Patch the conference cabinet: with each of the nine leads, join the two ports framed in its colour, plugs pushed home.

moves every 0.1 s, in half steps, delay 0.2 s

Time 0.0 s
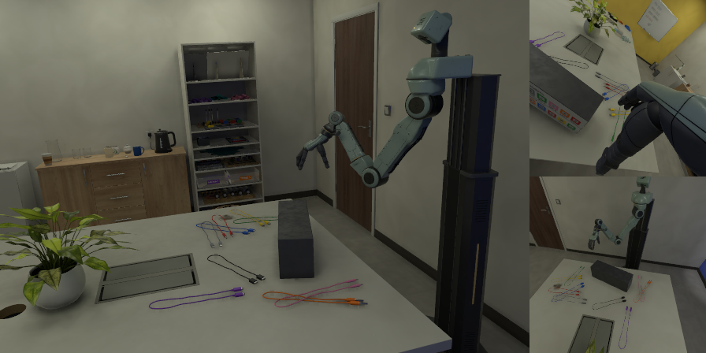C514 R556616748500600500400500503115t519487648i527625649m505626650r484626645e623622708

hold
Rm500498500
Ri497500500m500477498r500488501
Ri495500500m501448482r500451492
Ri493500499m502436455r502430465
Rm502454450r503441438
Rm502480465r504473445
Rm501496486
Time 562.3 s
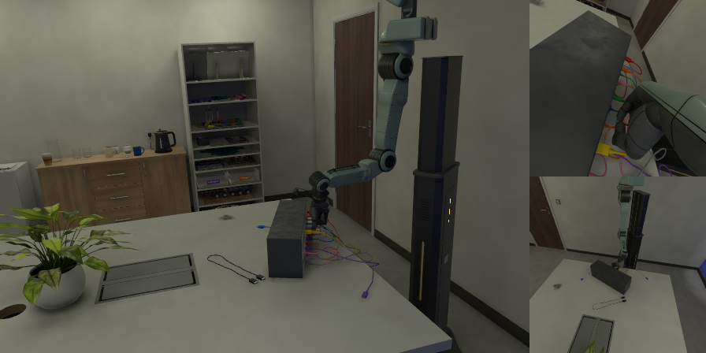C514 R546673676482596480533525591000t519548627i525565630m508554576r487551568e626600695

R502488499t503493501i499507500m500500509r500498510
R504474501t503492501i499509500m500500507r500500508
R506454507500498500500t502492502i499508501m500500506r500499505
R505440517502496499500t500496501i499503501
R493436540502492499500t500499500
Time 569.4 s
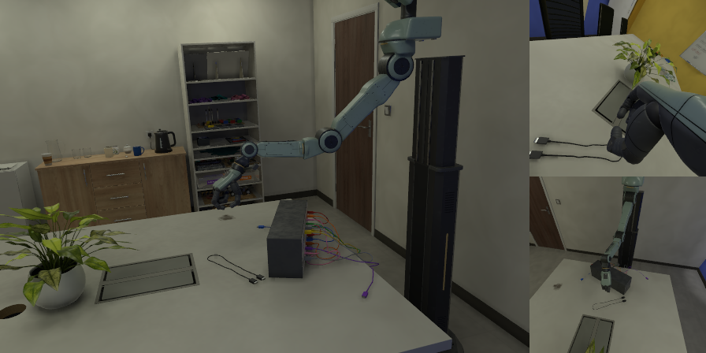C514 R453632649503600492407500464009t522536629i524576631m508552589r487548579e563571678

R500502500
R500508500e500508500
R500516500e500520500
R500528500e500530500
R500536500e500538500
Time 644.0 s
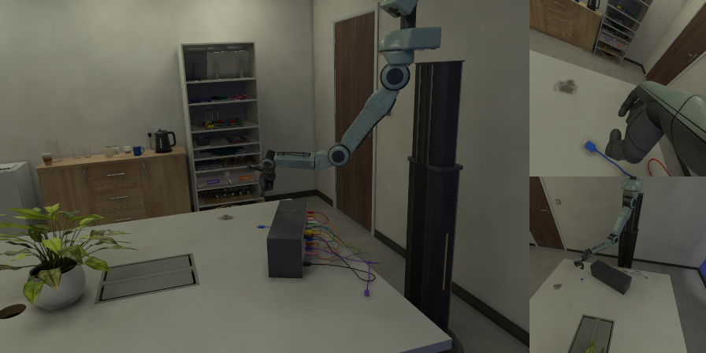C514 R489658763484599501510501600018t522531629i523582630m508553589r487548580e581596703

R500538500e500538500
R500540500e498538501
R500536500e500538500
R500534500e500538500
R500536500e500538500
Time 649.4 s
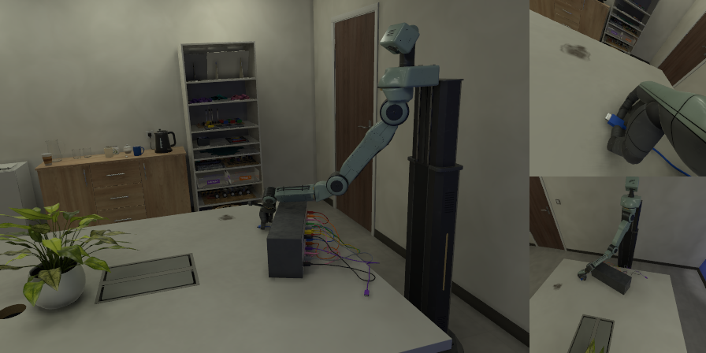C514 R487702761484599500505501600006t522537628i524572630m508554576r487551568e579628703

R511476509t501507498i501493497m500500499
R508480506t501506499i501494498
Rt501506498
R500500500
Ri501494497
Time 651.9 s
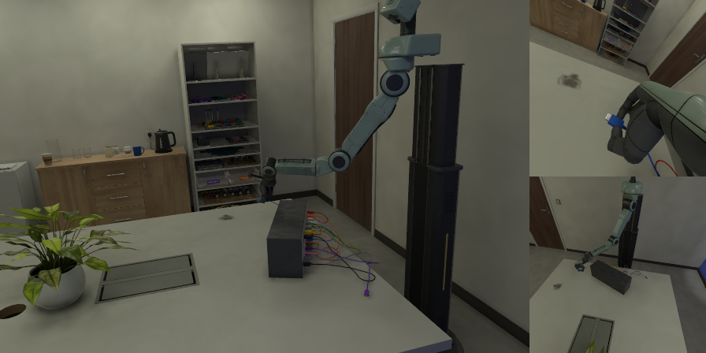C514 R489662763484599500505501600006t522538628i524572631m508554575r487552567e581597703

R502464499e500462500
R502464499e500460500
R500466500e500458500
R500474500e498462501
R500486500e498478501
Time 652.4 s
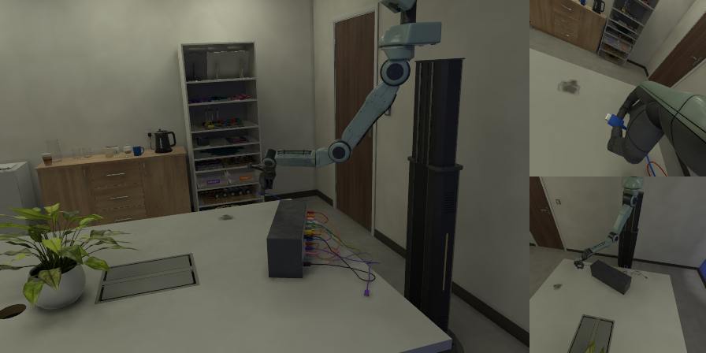C514 R489652763484599500505501600006t522538628i524572631m508554575r487552567e581586703

hold
hold
hold
hold
R512498499
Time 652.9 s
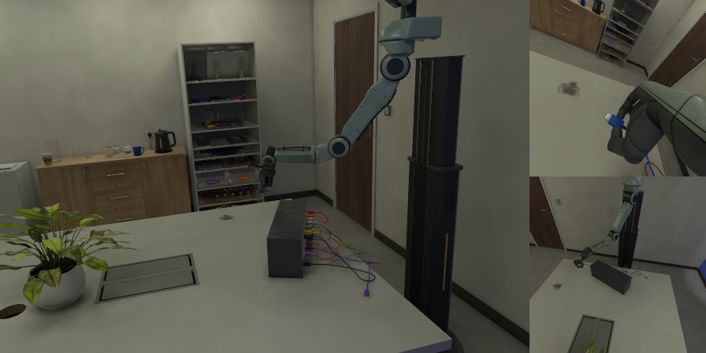C514 R489651763484599500505501600006t522538628i524572631m508554575r487552567e581584704

R528498496
R554498492
R576496490
R592496487i501493497
R602496484t502508497i502492496
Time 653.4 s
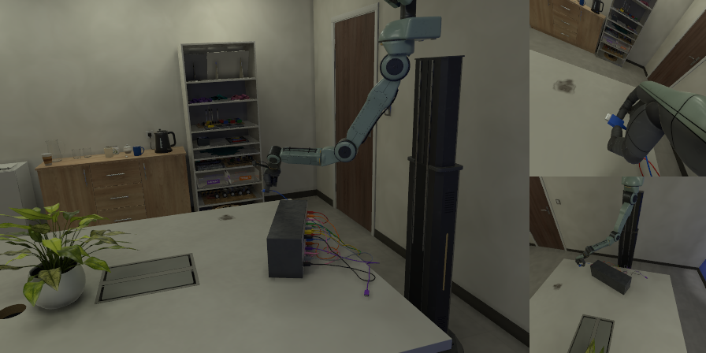C514 R500651761484599500505501600006t522538628i524572631m508554575r487552567e593590700

R604498478t502509496i502491495
R602498470501502498500t502511496i502490495
R599498462501506498500t502512495i502488494
R595498453499510498500t502513494i502487493
R589498440499516498500
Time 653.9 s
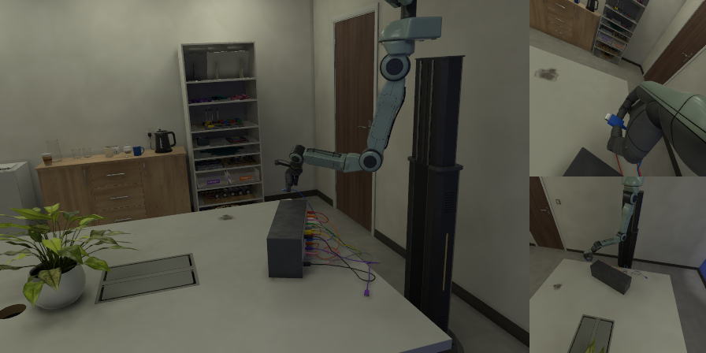C514 R530650753484599501508500600006t523538628i524572631m508554575r487552567e619600691

R577500429499520496500
R563502417499522496500
R547502407499520498500
R535502400498514499500
R528504398497506497500
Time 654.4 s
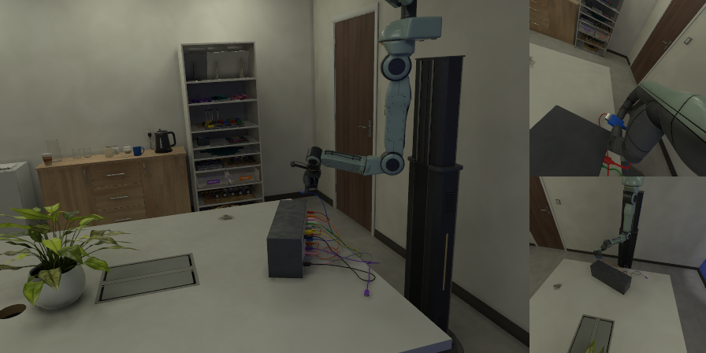C514 R548650730485599504526500597006t523538628i524572630m508554575r487552567e637601684

R523506395
R519506394498498499500
R512506394498492501500
R508508393498484501500
R504510393498480501500
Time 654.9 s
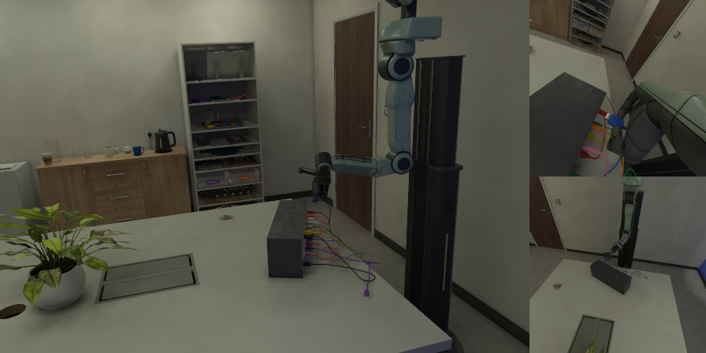C514 R554651702485599504523499597006t523538628i524572630m508554575r487552567e643601686

R500510394499478504500
R498514394500480513500
R496520397501486518500
R493526398501492523500
R490532397499496525500
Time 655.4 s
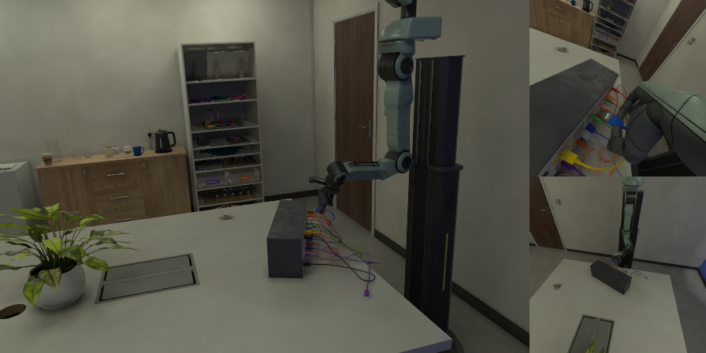C514 R553655673474596504507498600006t523538628i524572630m508554575r487552567e642601689

R491542398499498519500
R489548401498498513500
R488548410499502504500
R489548420501506496500
R490538438500508494500
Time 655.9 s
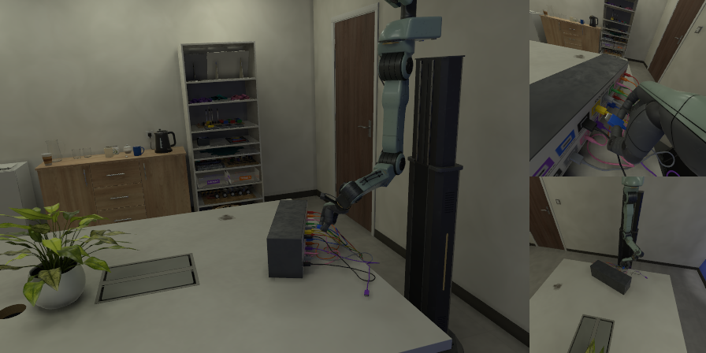C514 R550666649461592506507497600006t523538628i524572630m508554575r487552567e630601679

R494526458500506494500
R498514478501504496500
R499506490
Rt501512495i502488494
Rt501508497i501492496
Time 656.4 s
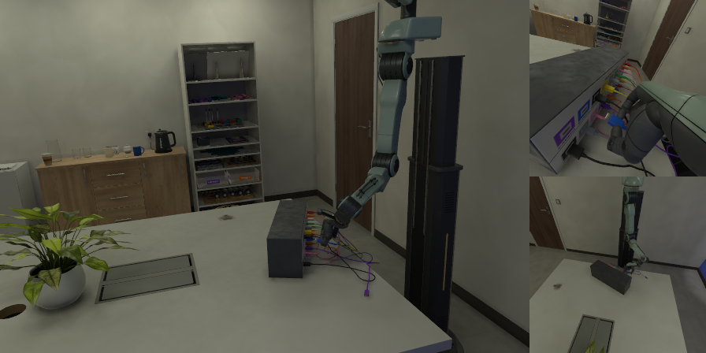C514 R549672639465593509512495599006t523538628i524572630m508554575r487552567e621599667

R500500500t501505498i501494497
hold
hold
R500500500t501506498
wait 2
R494500502499500496500
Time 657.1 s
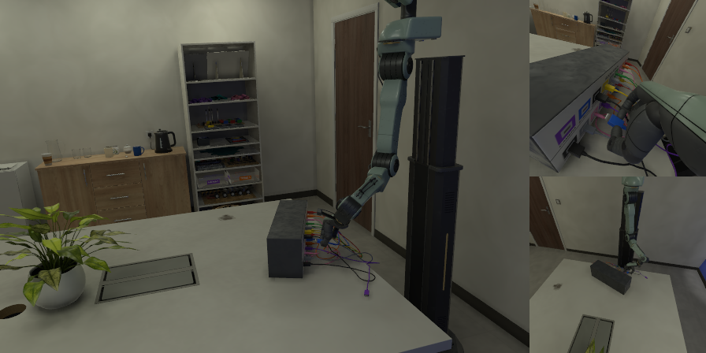C514 R549672639465593509512495599006t522537628i524572631m508554575r487552567e621599667

R486500502497500490500
R482498503497500484500
R482498503498500478500
R478498502497500476500
R476500503496500478500
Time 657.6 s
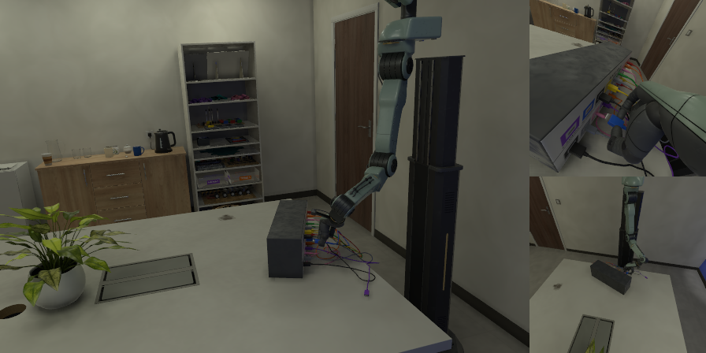C514 R546672640479597507511496599006t522537628i524572631m508554575r487552567e617598665

R472500504498500486500
R470498505
R478498504
R488500501
Rt501507498
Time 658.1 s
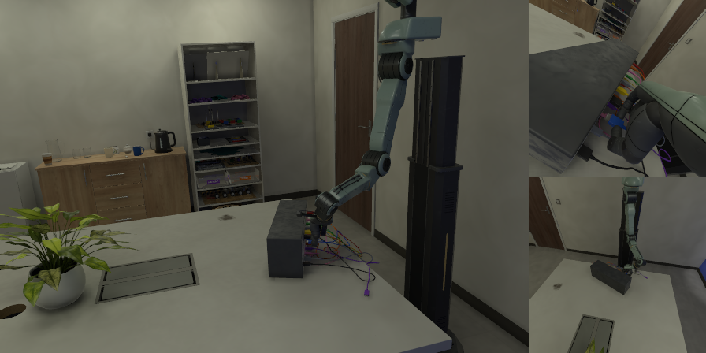C514 R540672640487599505511496599006t522537628i524571630m508554575r487552567e610595662

Rt501508497i501492496
Rt502509497i502491496
Rt502511496i502490495
Rt502512495i502489494
Rt502514494i503488493
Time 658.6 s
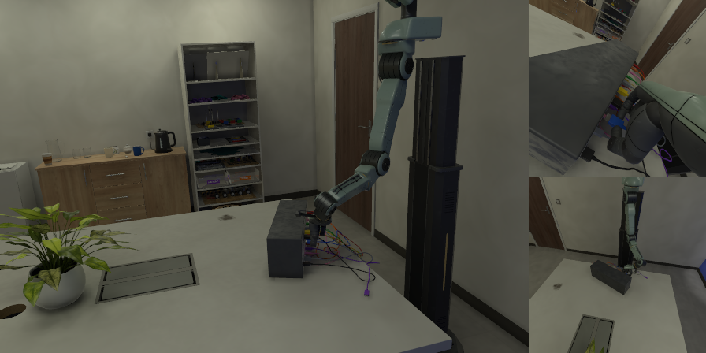C514 R539672640487599506512496599006t523537629i524571630m508554575r487552567e609595661

hold
R495502504498500499500
R493504506496502499500
R494504508
R494504508
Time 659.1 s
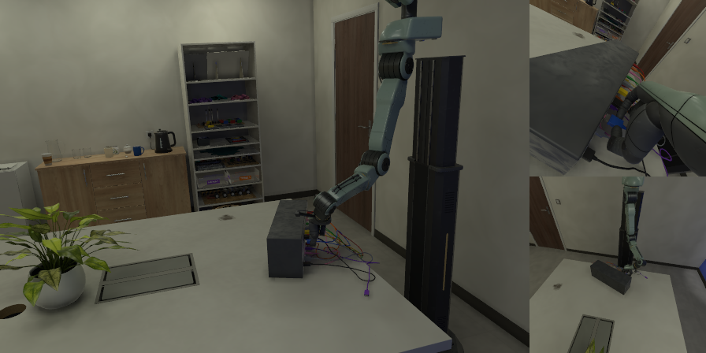C514 R539672640487599505513497599006t523537628i526571630m508554575r487552567e609595661

R493504506498500499500
R493506506
R493506506
R492506507498500501500
hold
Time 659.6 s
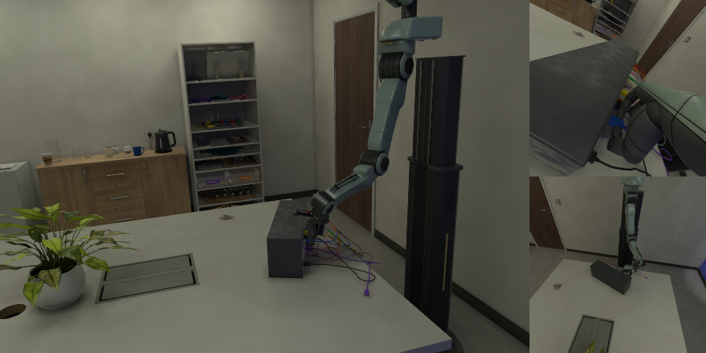C514 R538672641487599505513497599006t522537629i526571630m508554575r487552567e608594661

hold
R499506504498498501500
R507506502498496501500
R509504502
R508504500
hold
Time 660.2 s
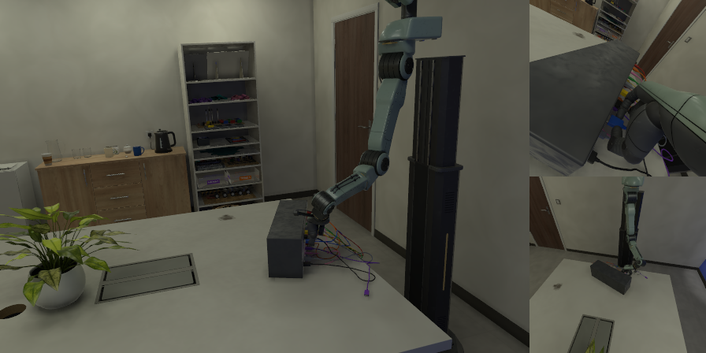C514 R538672640487599504512497599006t522537628i526571630m508554575r487552567e609595662

hold
R504502501
hold
hold
hold
